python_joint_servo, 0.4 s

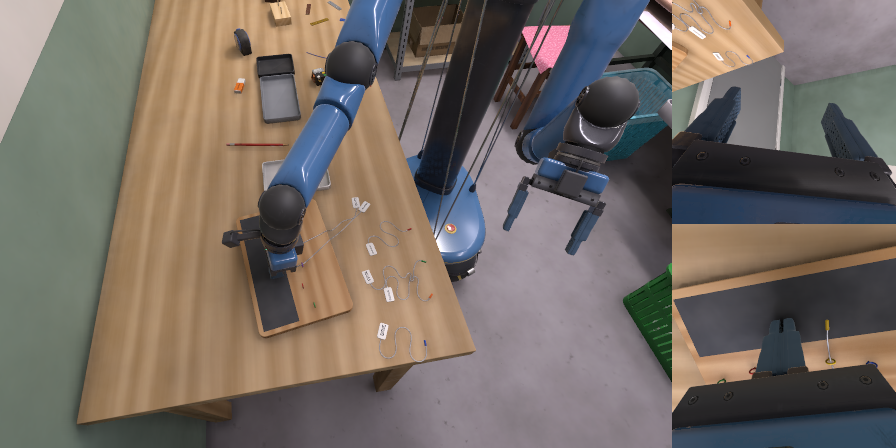R joints -7 59 27 -8 -80 -130, 752 -168 32, 14 -12 -98, -68 -74 0, 3. L joints 6 14 137 1 -110 -6, 534 257 208, 66 5 -75, 0 100 6, 94. Torso joints 575. Camera 976 100 739, -47 -25 -85, -48 88 0
right.servo_j([-0.117, 1.037, 0.480, -0.142, -1.395, -2.264])
right.gripper.move(0.003)
left.servo_j([0.102, 0.240, 2.399, 0.023, -1.915, -0.108])
left.gripper.move(0.094)
torso.move(0.575)

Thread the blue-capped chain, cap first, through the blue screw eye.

right.servo_j([-0.117, 1.040, 0.472, -0.142, -1.390, -2.263])
right.gripper.move(0.014)
